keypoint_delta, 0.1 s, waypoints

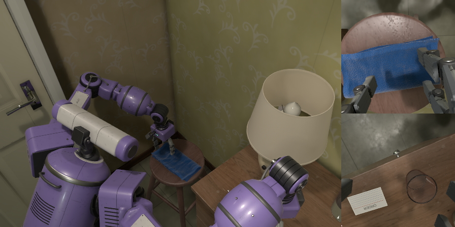R 211 944 426, -5 100 0, -2 0 100, 128. L -121 1384 1030, 4 100 -4, -72 6 69, 72. Camera 1947, -5 74 67, 100 7 0

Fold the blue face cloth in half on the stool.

R498500500504500500502500500 L515507483514499486486502515
